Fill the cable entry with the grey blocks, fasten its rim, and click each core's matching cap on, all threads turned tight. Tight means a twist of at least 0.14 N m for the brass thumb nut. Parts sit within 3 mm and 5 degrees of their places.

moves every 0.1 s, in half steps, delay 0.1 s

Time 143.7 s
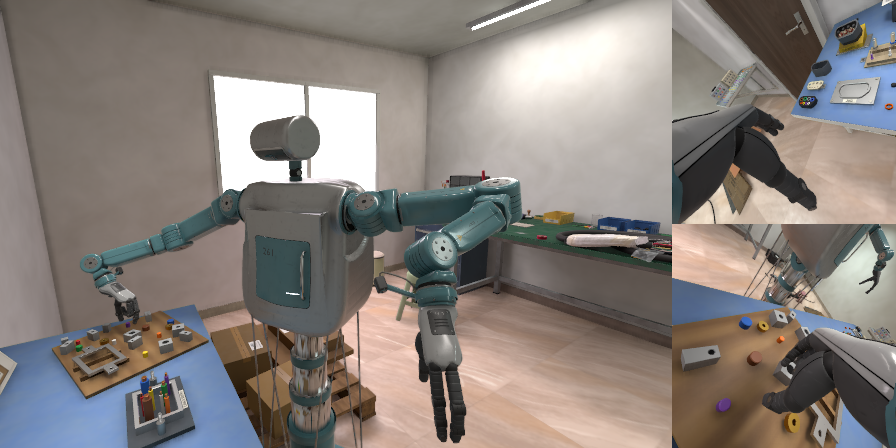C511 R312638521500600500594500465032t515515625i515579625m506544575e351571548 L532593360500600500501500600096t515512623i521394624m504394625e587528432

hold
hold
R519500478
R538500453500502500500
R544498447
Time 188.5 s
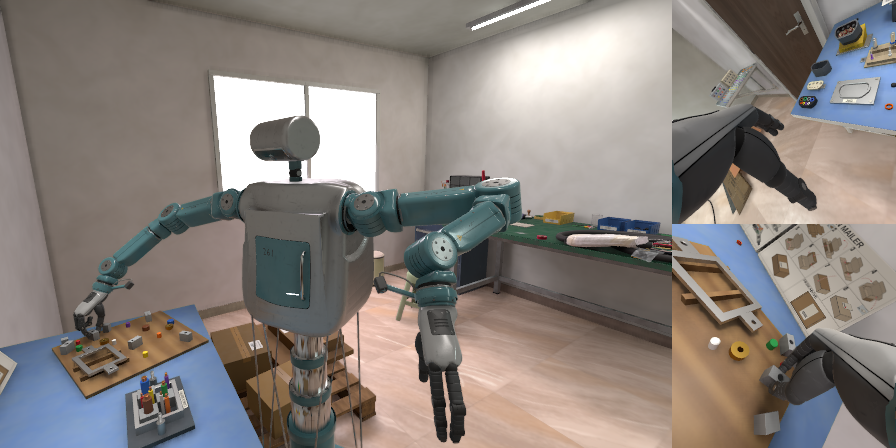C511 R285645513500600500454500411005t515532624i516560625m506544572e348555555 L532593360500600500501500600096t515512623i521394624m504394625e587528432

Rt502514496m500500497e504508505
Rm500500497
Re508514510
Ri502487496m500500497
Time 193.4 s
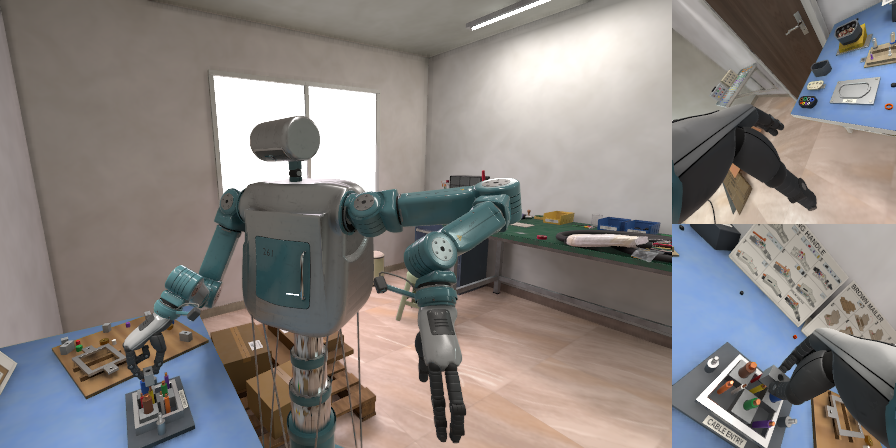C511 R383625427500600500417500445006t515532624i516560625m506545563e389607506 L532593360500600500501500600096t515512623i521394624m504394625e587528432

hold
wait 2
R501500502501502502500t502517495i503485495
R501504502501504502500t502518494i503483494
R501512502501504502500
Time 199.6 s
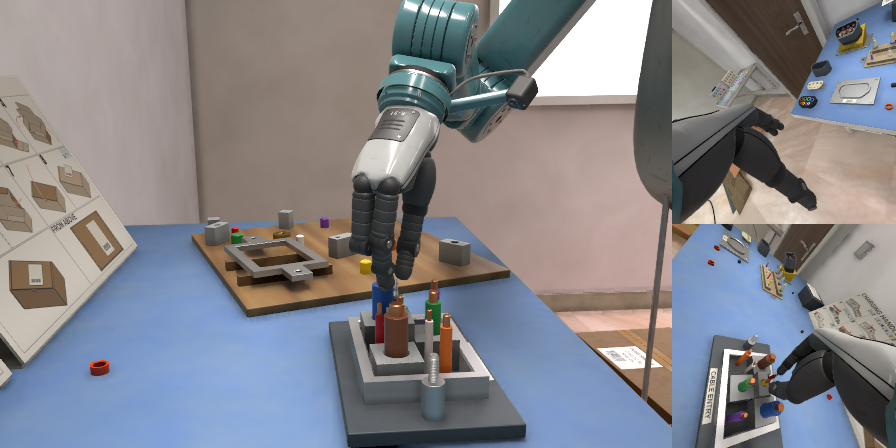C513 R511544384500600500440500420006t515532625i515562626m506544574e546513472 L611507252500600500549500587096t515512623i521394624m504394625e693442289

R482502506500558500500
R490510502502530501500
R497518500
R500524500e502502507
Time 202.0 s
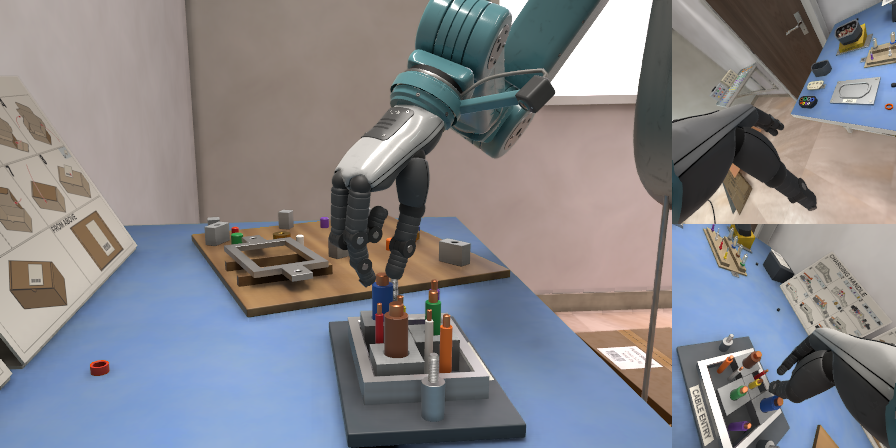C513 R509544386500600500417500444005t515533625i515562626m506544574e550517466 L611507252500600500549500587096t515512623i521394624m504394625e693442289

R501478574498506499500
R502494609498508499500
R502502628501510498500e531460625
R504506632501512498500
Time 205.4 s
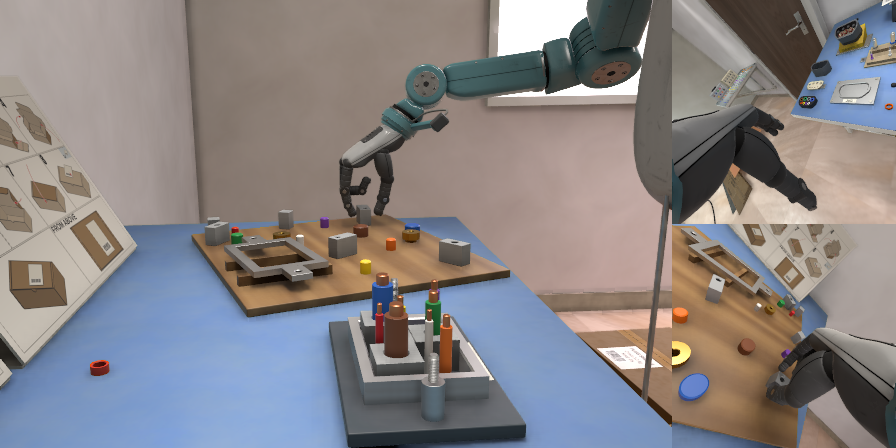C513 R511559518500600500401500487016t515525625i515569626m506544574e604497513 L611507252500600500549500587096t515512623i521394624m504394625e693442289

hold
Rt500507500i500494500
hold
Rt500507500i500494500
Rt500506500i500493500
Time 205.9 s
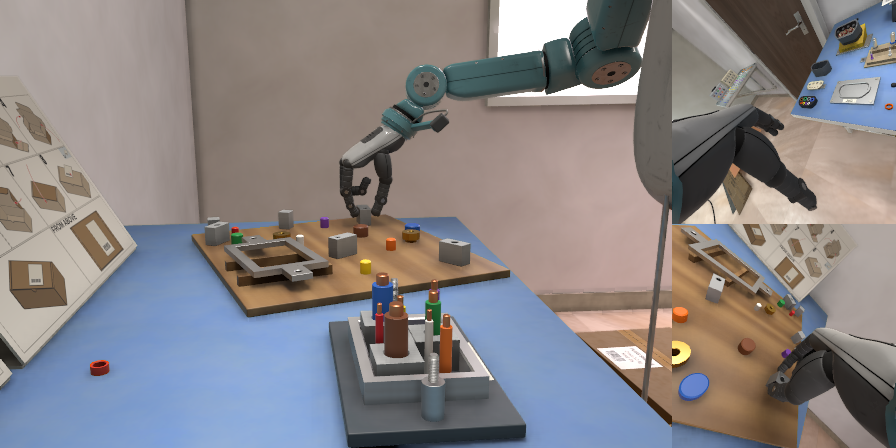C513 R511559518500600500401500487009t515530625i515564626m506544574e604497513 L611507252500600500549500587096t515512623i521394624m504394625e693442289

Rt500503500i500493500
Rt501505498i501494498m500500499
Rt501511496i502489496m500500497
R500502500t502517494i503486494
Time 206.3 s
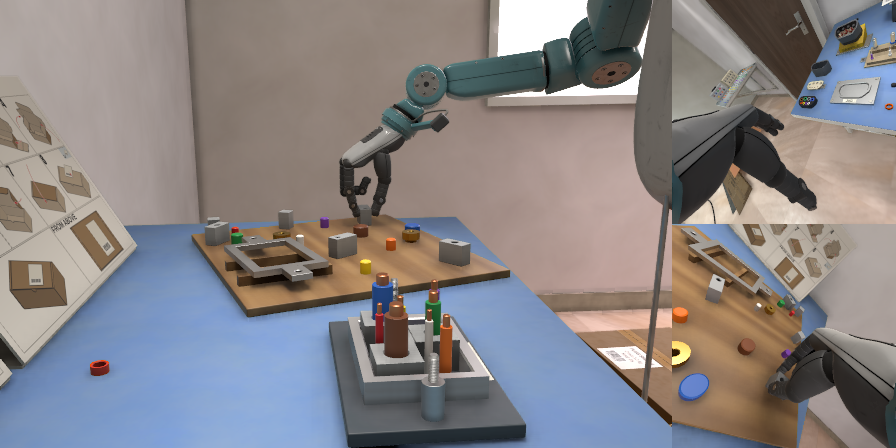C513 R511559518500600500401500487006t515531625i515561626m506544574e604497513 L611507252500600500549500587096t515512623i521394624m504394625e693442289

Rt501516495m500500497
Rt501516495i502485495m500500497
Rm500500497
Rm500500497
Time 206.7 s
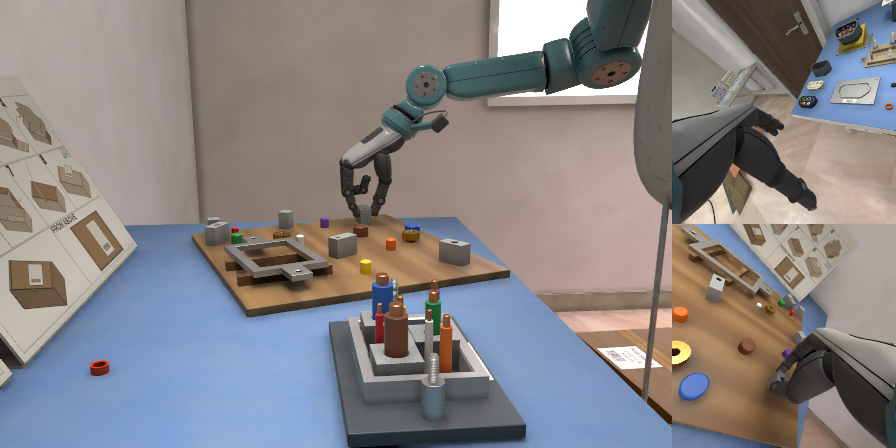C513 R511559518500600500401500487005t515533624i516561626m507544570e604497513 L611507252500600500549500587096t515512623i521394624m504394625e693442289

R500498500
R500492500t502516495m500500497
R500476500
R500450500
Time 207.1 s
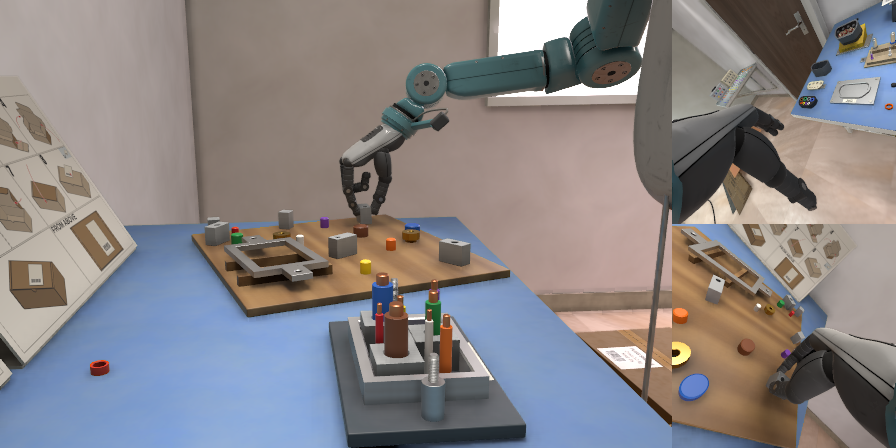C513 R511558518500600500401500487005t515533624i515561626m507544567e604497513 L611507252500600500549500587096t515512623i521394624m504394625e693442289

R499434473m500500497
R498432428
R498448391501500498500
R496470368
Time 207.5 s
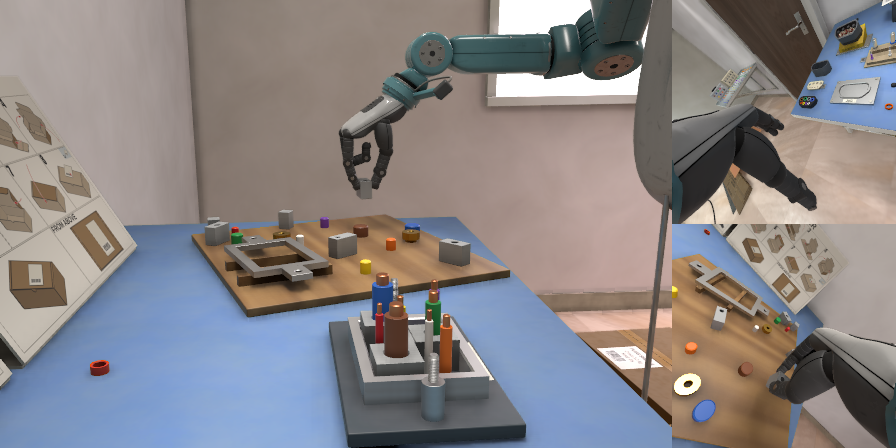C513 R511545508500600500401500487005t515533624i515561626m507544564e606494515 L611507252500600500549500587096t515512623i521394624m504394625e693442289

R495484360498502499500
R496488356
R496490356499502502500
R496490356500502500500
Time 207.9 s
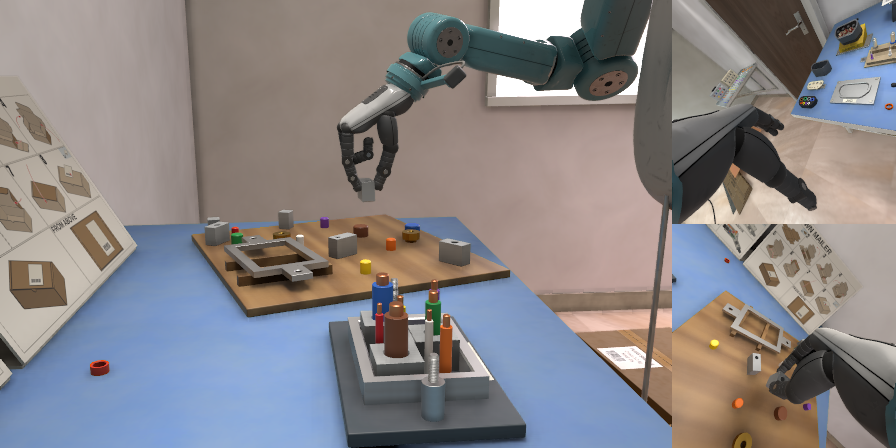C513 R510541478500600500401500488005t515533624i515561626m507544564e601501511 L611507252500600500549500587096t515512623i521394624m504394625e693442289

R495490357
R495488357500502500500e419560432
R496488358
R498490357497502500500
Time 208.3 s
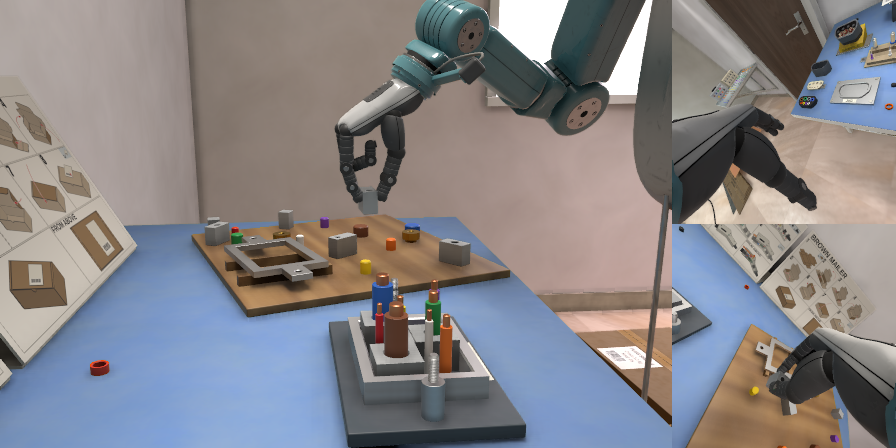C513 R510539447500600501401500490005t515533624i515561626m507544564e586514499 L611507252500600500549500587096t515512623i521394624m504394625e693442289

R496490356
R497490354498502499500
R497490354
R497490354
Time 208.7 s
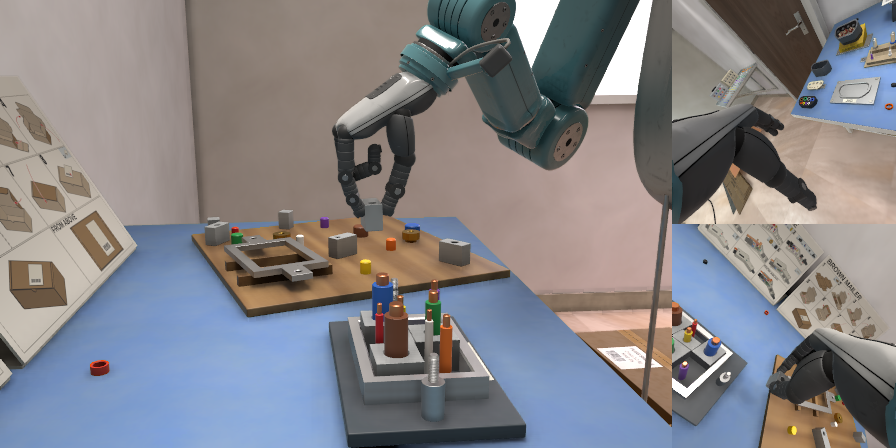C513 R509537416500600500400500492005t515533624i515561626m507544564e570523475 L611507252500600500549500587096t515512623i521394624m504394625e693442289

R496490358
R497490364500500500500
R497502388
R500522429499500502500
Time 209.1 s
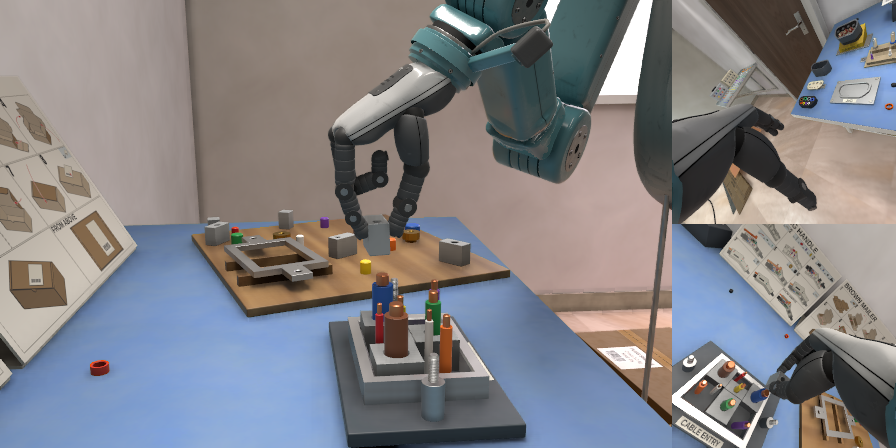C513 R509535386501600501400501492005t515533624i515561626m507544564e561523448 L611507252500600500549500587096t515512623i521394624m504394625e693442289

R500528466
R501518490
hold
hold
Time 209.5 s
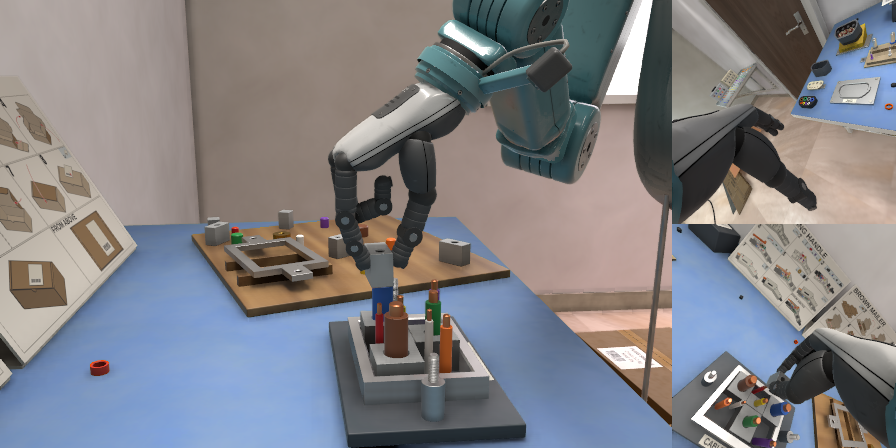C513 R509539379500600500400500492005t515533624i515561626m507544564e562523441 L611507252500600500549500587096t515512623i521394624m504394625e693442289

hold
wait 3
Rt503518494i503482493m500501499
R497504500t503519494
R497510500i503481493
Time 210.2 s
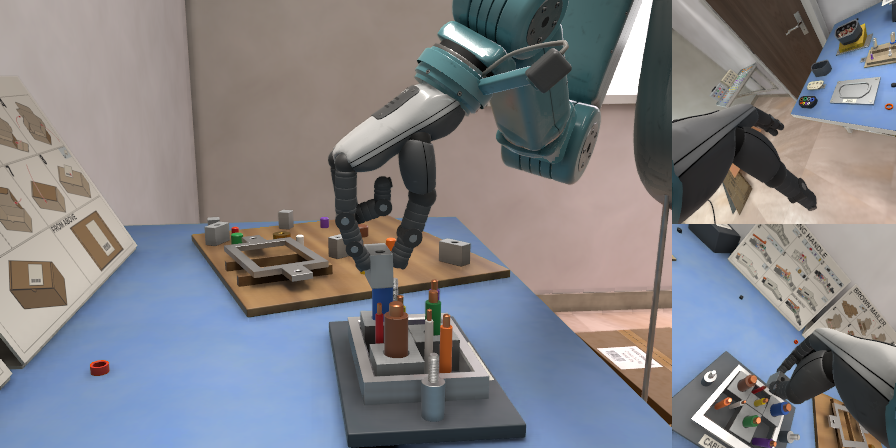C513 R509539380500600500400500492005t515533624i515561626m507544563e562523441 L611507252500600500549500587096t515512623i521394624m504394625e693442289

R500518500i503482493e499502510
R502522501e496502515
R502524501e494500516
R500524500e494500516
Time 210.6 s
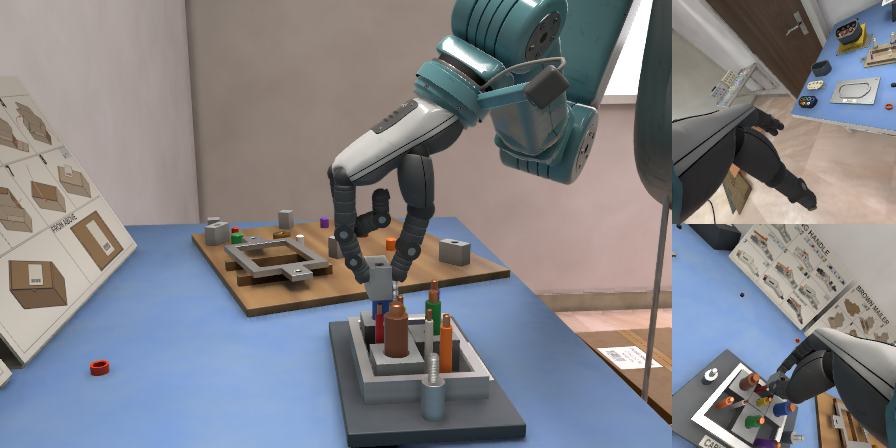C513 R508543380500600500400500492005t515533624i515560625m507545563e562523443 L611507252500600500549500587096t515512623i521394624m504394625e693442289

R500524500e493498515
R502526501e493500515
R502528501e493500515
R502528501e493498515
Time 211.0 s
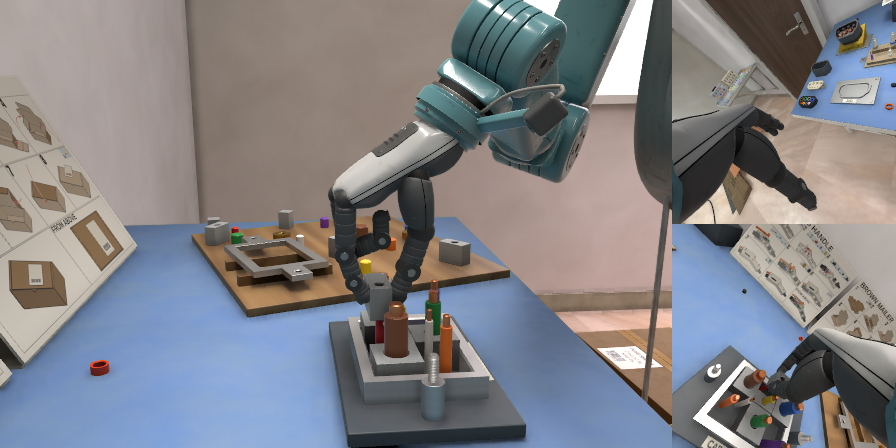C513 R508547380500600500400500492005t515533624i516560625m507545563e560523446 L611507252500600500549500587096t515512623i521394624m504394625e693442289

R499524502e494498513
R500516503e496498507
R502510501
hold
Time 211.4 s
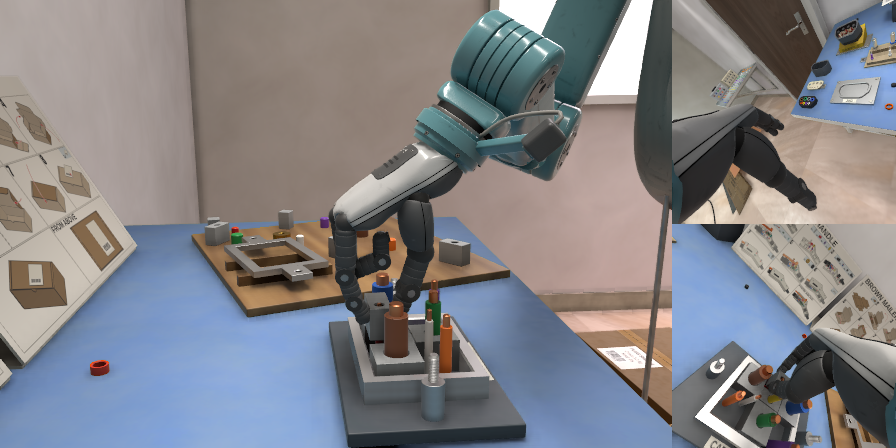C513 R508551380500600500400500492005t515533624i515560625m507545563e559522448 L611507252500600500549500587096t515512623i521394624m504394625e693442289

hold
hold
R500500500t501510497i502491497
Rt500499500i500499500e488496505
R499498502i500501500
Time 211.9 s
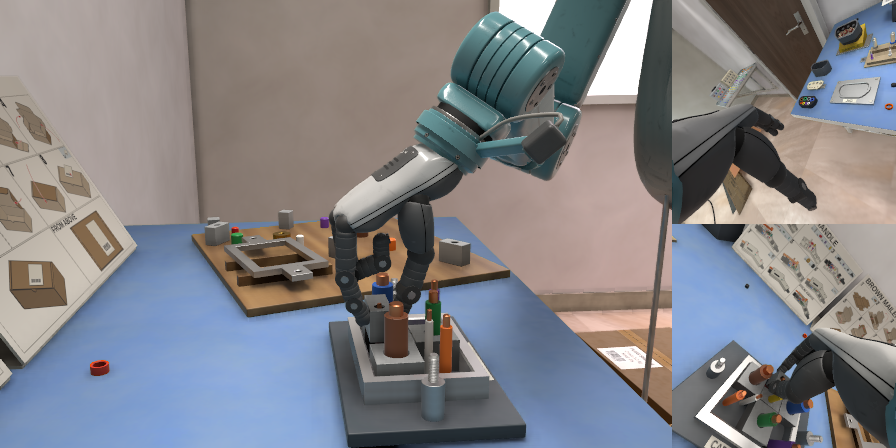C513 R508551380500600500400500492006t515533624i516561626m507545563e559522448 L611507252500600500549500587096t515512623i521394624m504394625e693442289

R499494502t500498500i499501500
R500484500t500498500i500502500
R500472500t500498500i500502500
R498468499t500497500i500503500
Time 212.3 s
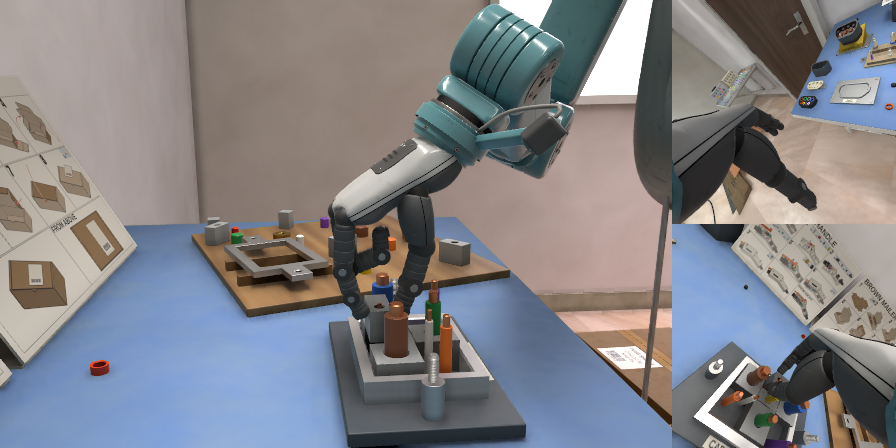C513 R508549380500600500400500492010t515530625i515563626m507545563e557522449 L611507252500600500549500587096t515512623i521394624m504394625e693442289

R497470500500494500500t500498500m500500502
R490480502500470500500m500499507
R481494507500446500500m500499505
R477500509498434499500m499499507
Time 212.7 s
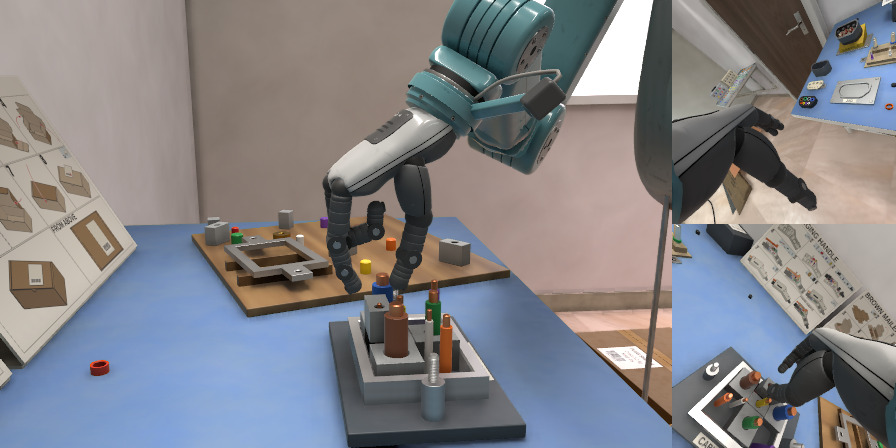C513 R507544380500600500403500478013t515528625i515566626m507544567e554520450 L611507252500600500549500587096t515512623i521394624m504394625e693442289

R478502510498436499500m499499505
R485508506500460500500m500500505
R494516500500486500500m500500502
R501526498m500500502
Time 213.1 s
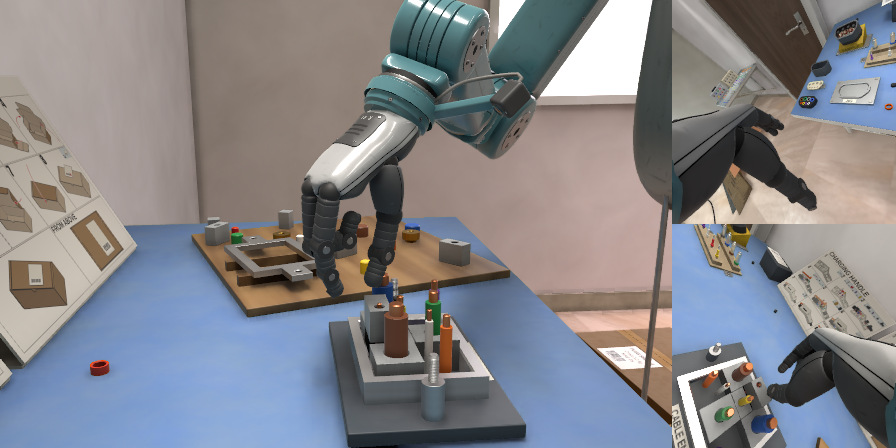C513 R503545382500600500417500444012t515528625i515566626m506543573e548517461 L611507252500600500549500587096t515512623i521394624m504394625e693442289

R502532501
R502532501
R502532501500500500500
R502522501
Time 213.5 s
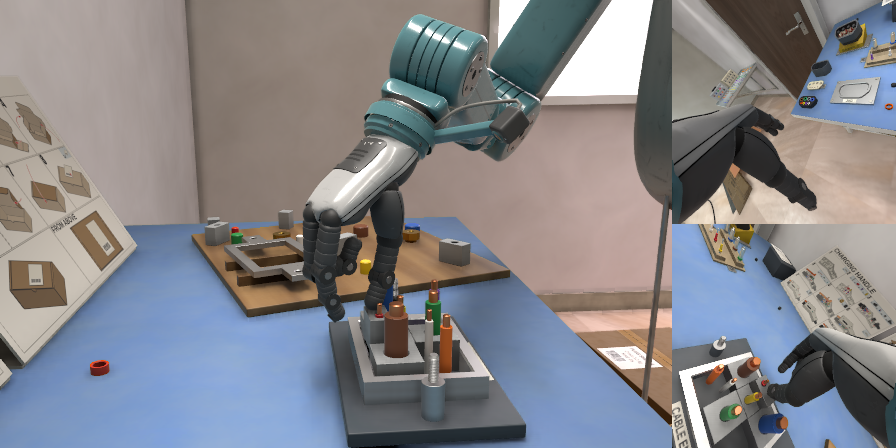C513 R503551381500600500417500444012t515528624i515566626m506543574e550518462 L611507252500600500549500587096t515512623i521394624m504394625e693442289

hold
hold
hold
R502518501
R504528501
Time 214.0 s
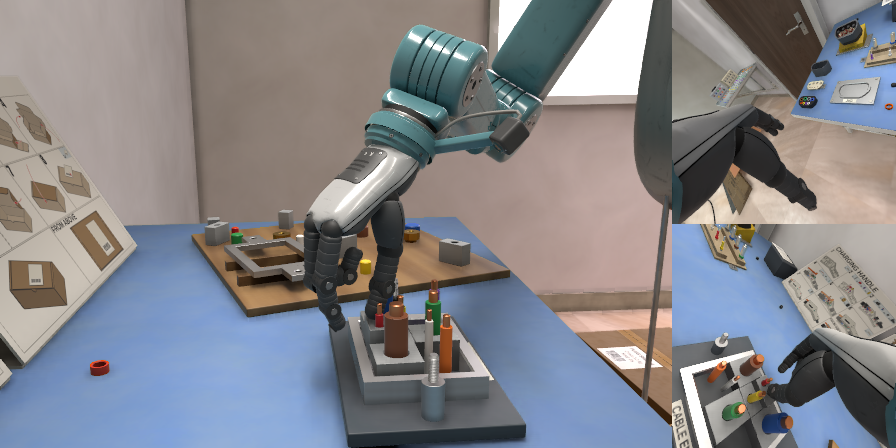C513 R503552381500600500417500444012t515528624i515566626m506543574e550518462 L611507252500600500549500587096t515512623i521394624m504394625e693442289

R506532502
R505528504
R505524504
hold
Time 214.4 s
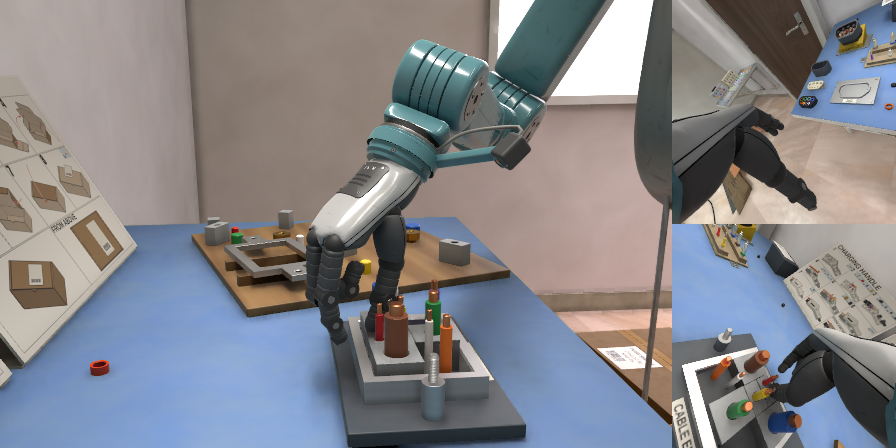C513 R504555381500600499417499444010t515530624i515566626m506543574e552519462 L611507252499600500549500587096t515512623i521394624m504394625e693442289

hold
R502498504t501496501e495496506
R502470504
R500444500
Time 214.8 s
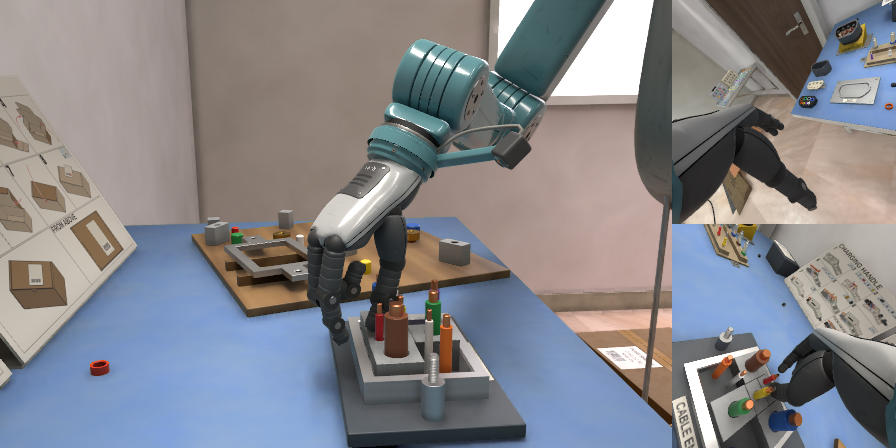C513 R504555382501600500417501444010t515530624i515566626m506543574e551518463 L611507252500600500549500587096t515512623i521394624m504394625e693442289

R501438498t500499500
R500458500t500501500
hold
hold
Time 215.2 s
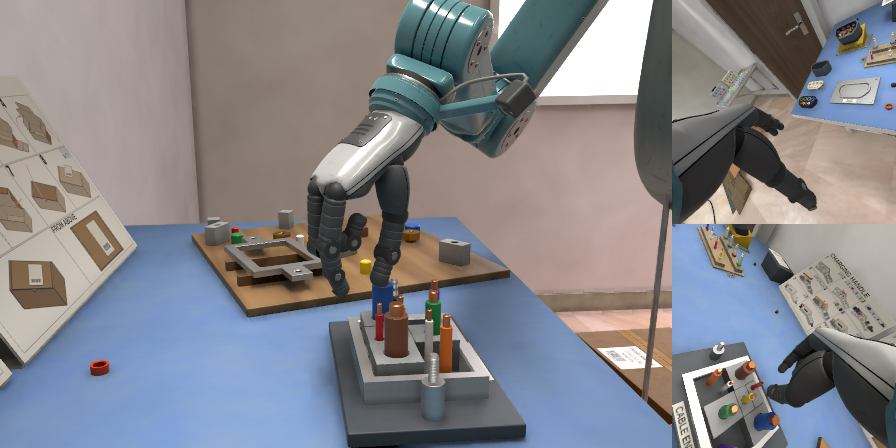C513 R504544382500600500417500444013t515527624i515566626m506543574e548516462 L611507252500600500549500587096t515512623i521394624m504394625e693442289

hold
R498484514500496500500t500498500i500502500
R499470536500488500500t500497500i500503500
R495480574500472500500
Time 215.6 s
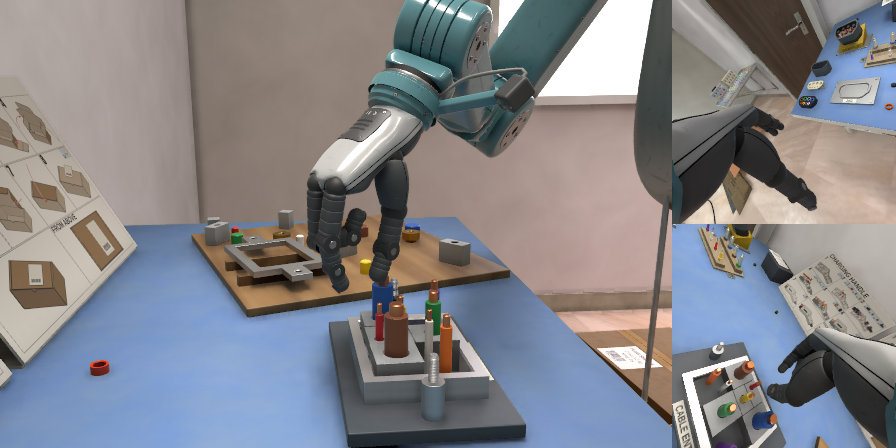C513 R504543383500600500418500443012t515528624i515566626m506543574e548516463 L611507252500600500549500587096t515512623i521394624m504394625e693442289

R494498607500454500500
R492506627501438498500
R494508631501426498500
R494508625498424499500
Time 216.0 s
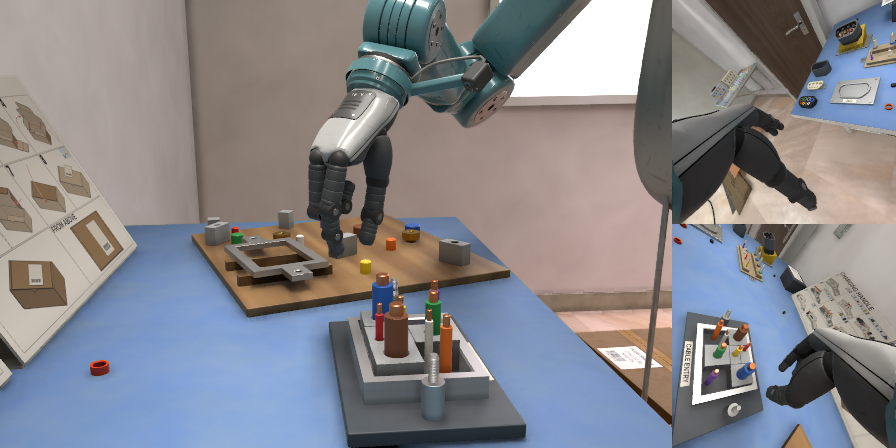C513 R503541404500600501439501420016t515525625i515569626m506543574e547506487 L611507252500600500549500587096t515512623i521394624m504394625e693442289

R490508620498424499500
R489508619500422500500e500428552
R490508620500422500500e501458527
R492510624500420497500
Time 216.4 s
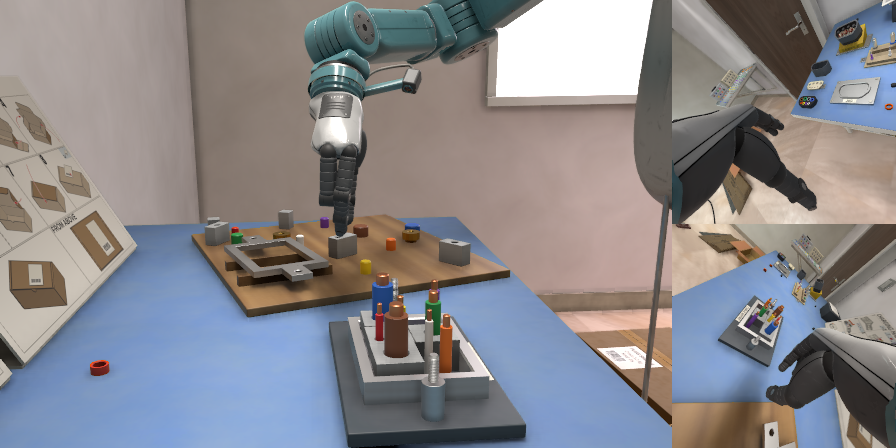C513 R501543430499600501492501400016t515525625i515569626m506543574e546486507 L611507252500600500549500587096t515512623i521394624m504394625e693442289

R493510630500420497500
R493512630500426497500
R493516623501438498500
R497526597501452498500
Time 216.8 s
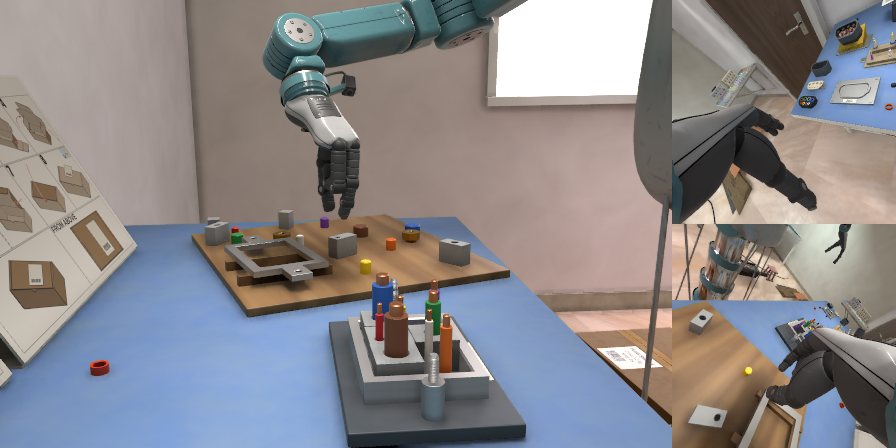C513 R499544456500600499547500412016t515525625i515569626m506543574e545482508 L611507252500600500549500587096t515512623i521394624m504394625e693442289

R500540555503470500500
R502540523503484500500
hold
hold
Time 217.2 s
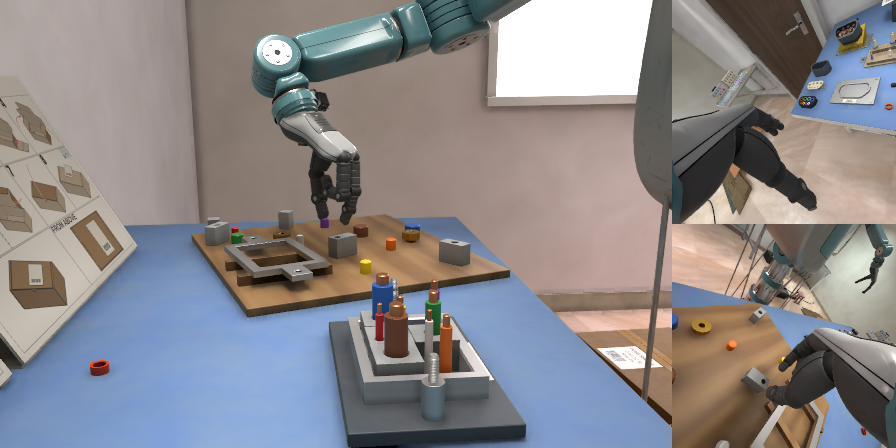C513 R498551470500600499567500426016t515525625i515569626m506543574e544484506 L611507252500600500549500587096t515512623i521394624m504394625e693442289

hold
hold
R500502500
hold
hold
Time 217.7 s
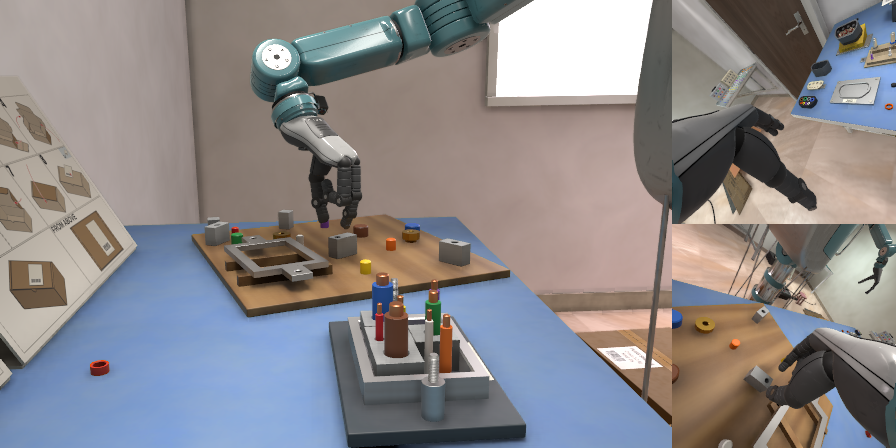C513 R499552470500600500567500426016t515525625i515569626m506543574e543485505 L611507252500600500549500587096t515512623i521394624m504394625e693442289

hold
R500516500
R500530500
R500536500
R500532500
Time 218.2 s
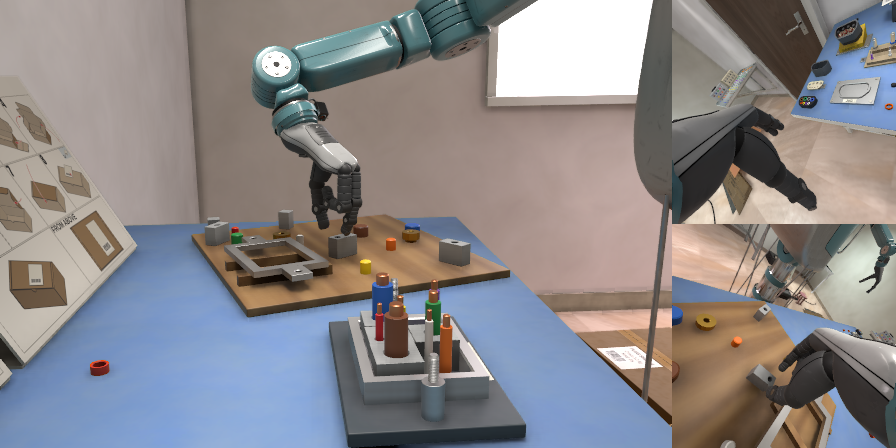C513 R499555470500600500567500426016t515525625i515569626m506543574e543487504 L611507252500600500549500587096t515512623i521394624m504394625e693442289

R500520500
R502508501
hold
R500500500
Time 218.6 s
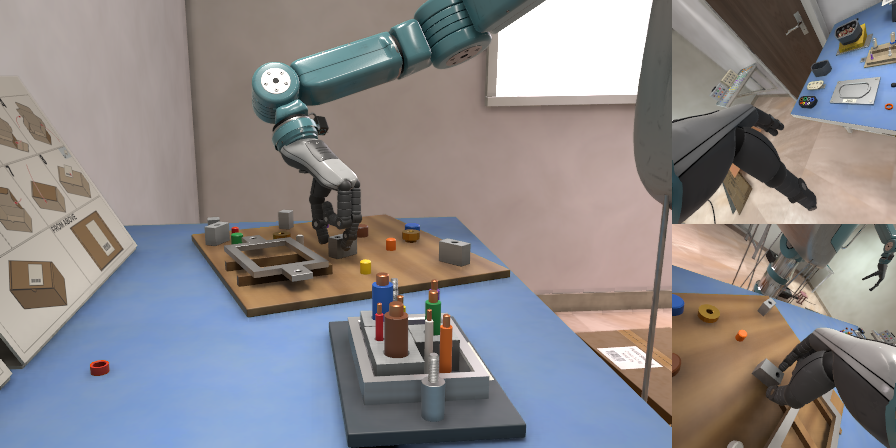C513 R499559470500600500567500426016t515525625i515569626m506543574e543489502 L611507252500600500549500587096t515512623i521394624m504394625e693442289

Rt500504500i500495500
Rt500506500i500493500
Rt500506500
Rt500505500i501493500
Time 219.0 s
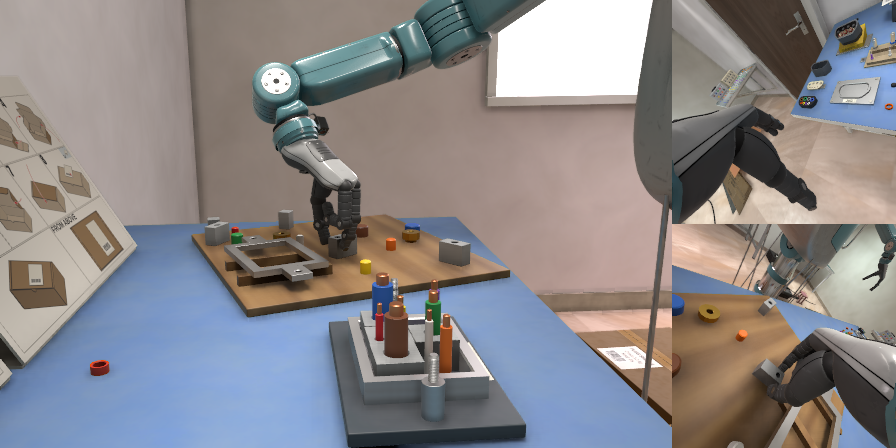C513 R499559470500600500567500426010t515529625i515564626m506543574e543489502 L611507252500600500549500587096t515512623i521394624m504394625e693442289

Rt500504500i501493500
Rt500501499i500497499
Rt500507498i500493497m500500499
Rt501513496i502488495m500500497
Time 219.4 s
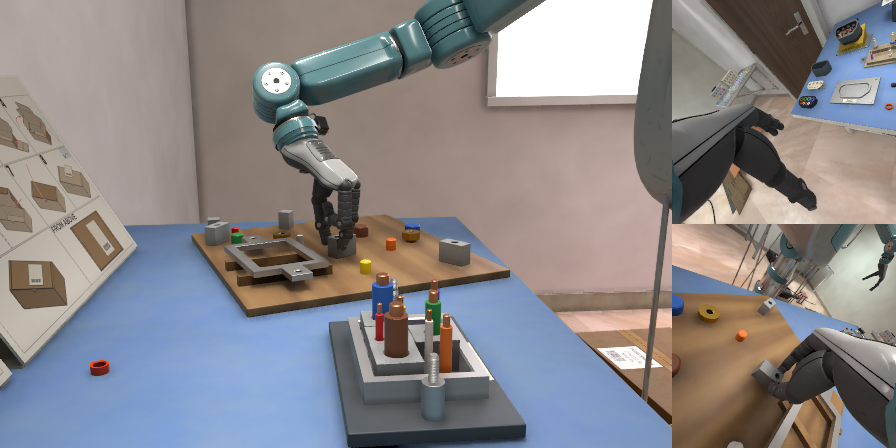C513 R499559470500600500567500426007t515530625i516560626m506543574e543489502 L611507252500600500549500587096t515512623i521394624m504394625e693442289

Rt501516495i502486495
Rm500500497
Rm500500497
Rm500500497
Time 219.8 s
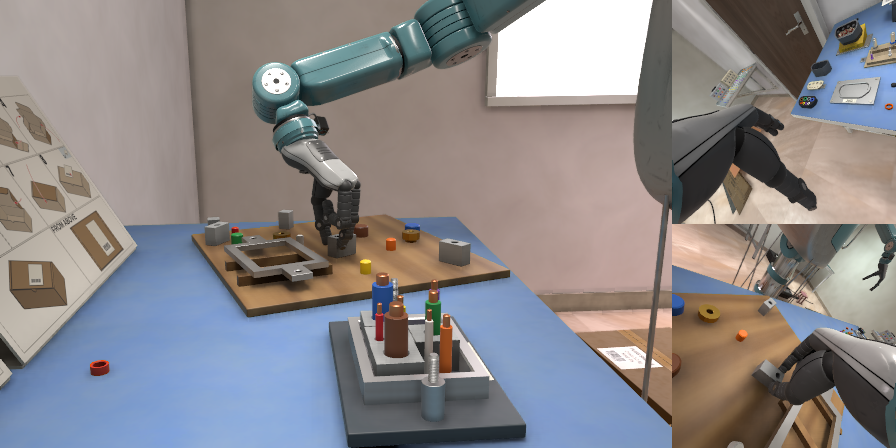C513 R499559470500600500567500426005t515532624i516560625m506544571e543489502 L611507252500600500549500587096t515512623i521394624m504394625e693442289

Rm500500497
R500494500
R500486500t502514496m500500497
R500466500
R501448496
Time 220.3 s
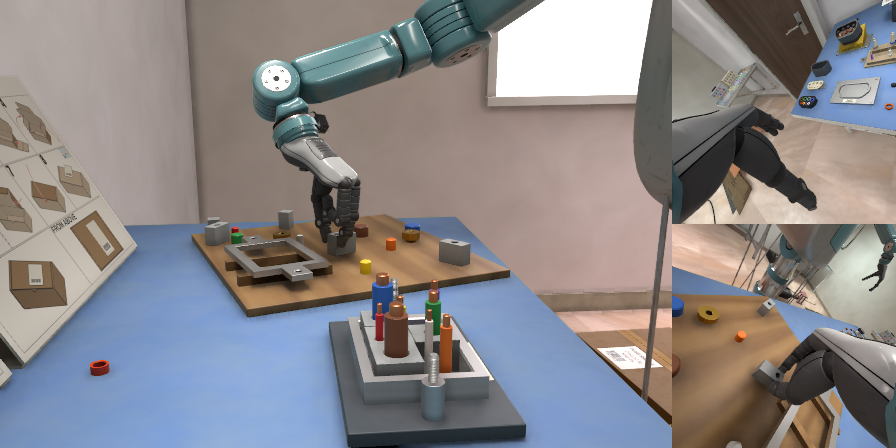C513 R499558470500600500567500426005t515532624i516560625m506544567e543488503 L611507252500600500549500587096t515512623i521394624m504394625e693442289

R507434464498506499500m500500497
R514434428498512499500
R519452396500518500500
R524472379500522500500m500501498
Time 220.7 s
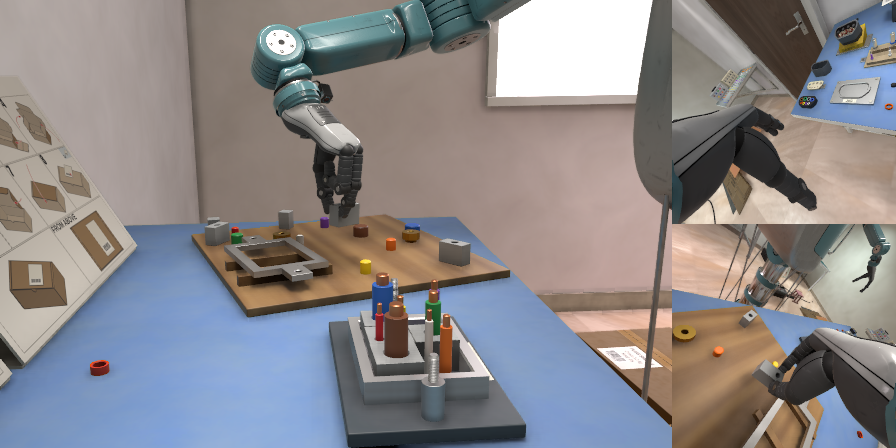C513 R500545463500600500564500423005t515532624i516560625m506544564e544483507 L611507252500600500549500587096t515512623i521394624m504394625e693442289

R524482372498526499500e490524478
R524486372498530499500
R524488369498532499500
R524486369498532499500
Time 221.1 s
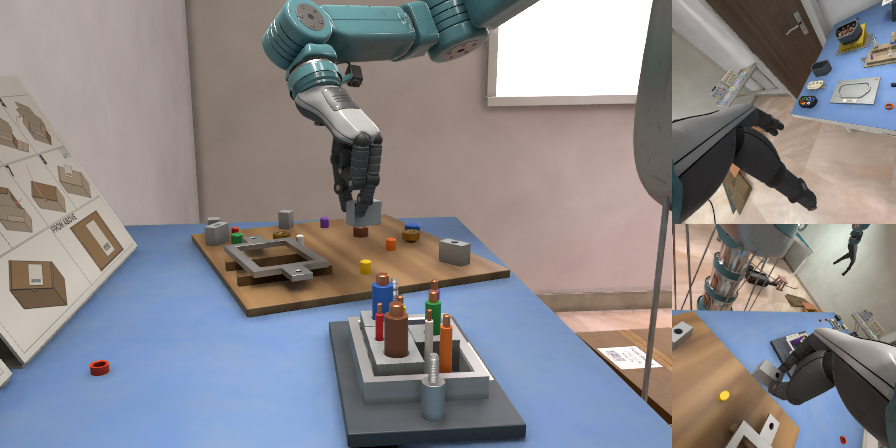C513 R505541436500600501549501413006t515532624i516560625m506545562e542488503 L611507252500600500549500587096t515512623i521394624m504394625e693442289

R524486369499532502500
R524486369499530502500
R524486369497528500500 L500500500
R524486372498528499500
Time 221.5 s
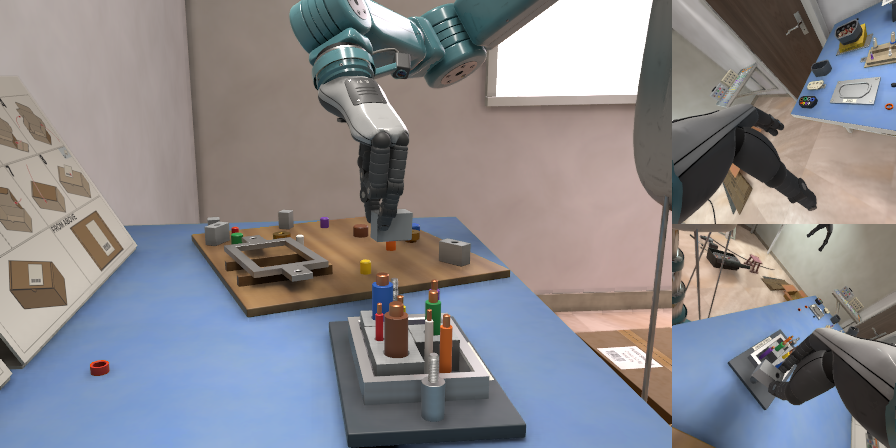C513 R511538408500600501528501404006t515532624i516560625m506545562e538497490 L611507252500600500549500587096t515512623i521394624m504394625e693442289

R524488379500524500500
R522494387499520502500
R516512422497514500500
R509528458
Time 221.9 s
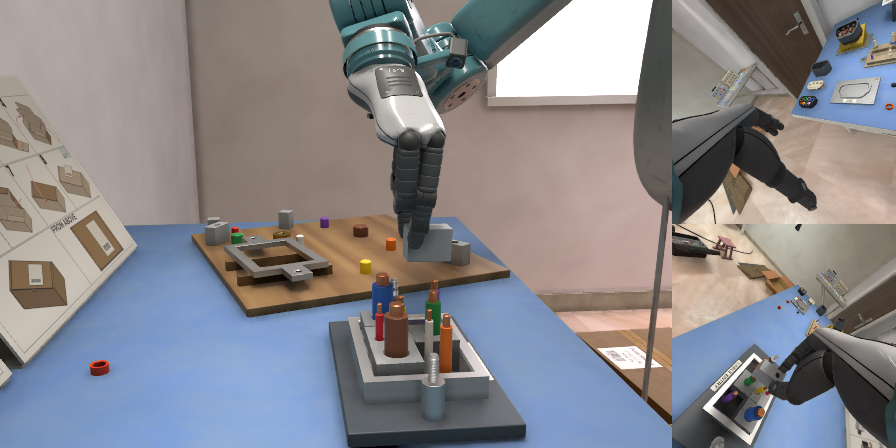C513 R516535382500600500510500401006t515532624i516560625m506545562e535504470 L611507252500600500549500587096t515512623i521394624m504394625e693442289

R502522486500502500500
hold
hold
hold
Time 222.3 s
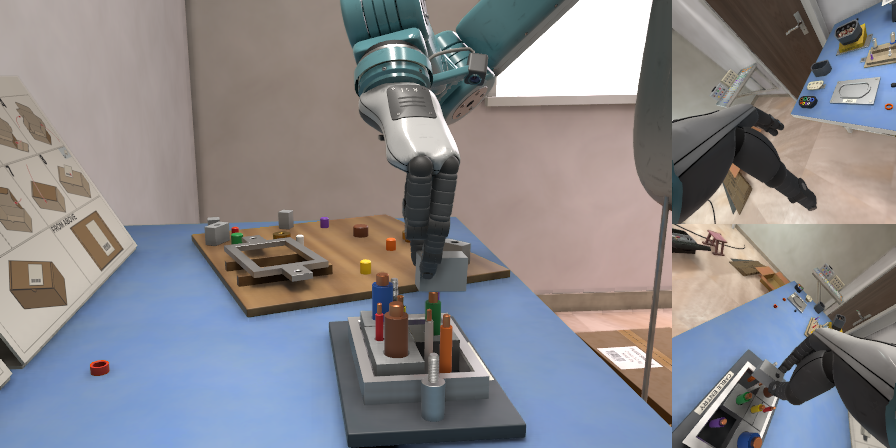C513 R517539377500600500507500400006t515532624i516560625m506545562e536506466 L611507252500600500549500587096t515512623i521394624m504394625e693442289

hold
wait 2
R502502501500506497500t502517494i503483494
R502506501497510495500t502518494
R500512500
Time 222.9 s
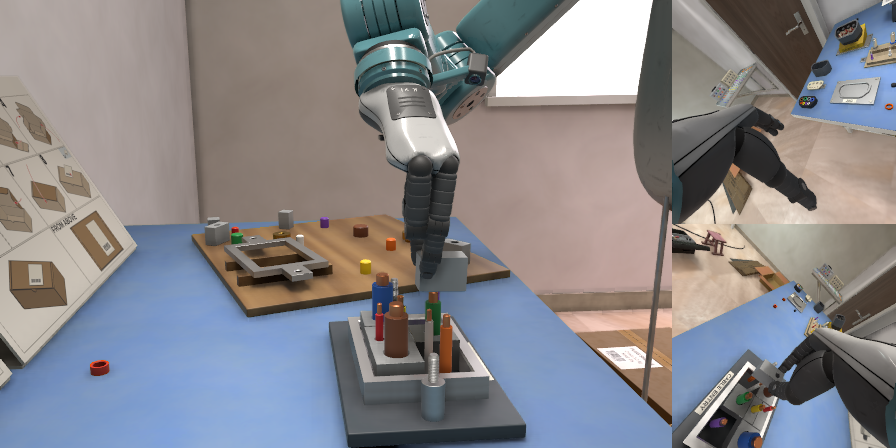C513 R517539377501600500506500400006t515532624i516560625m506545562e536506466 L611507252500600500549500587096t515512623i521394624m504394625e693442289

R500520500i503482493
R500524500
R500526500
R502528501
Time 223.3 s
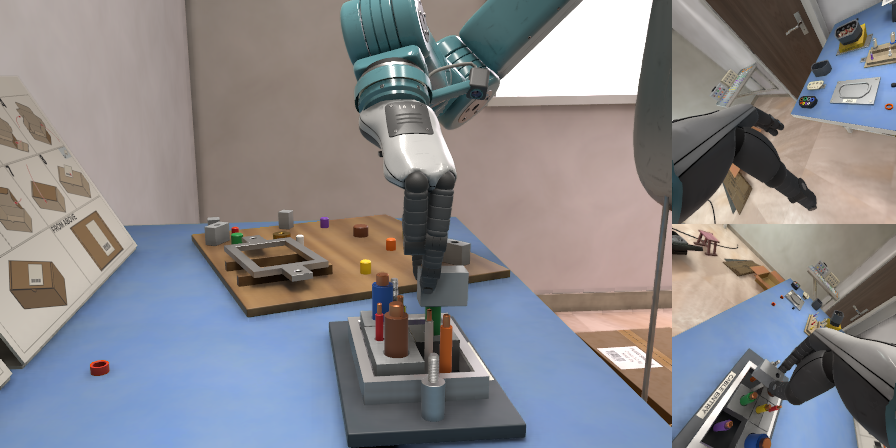C513 R517543377503600498503498400005t515532624i516560625m506545562e538508467 L611507252500600500549500587096t515512623i521394624m504394625e693442289

R502528501
R502530501
R502530501
hold
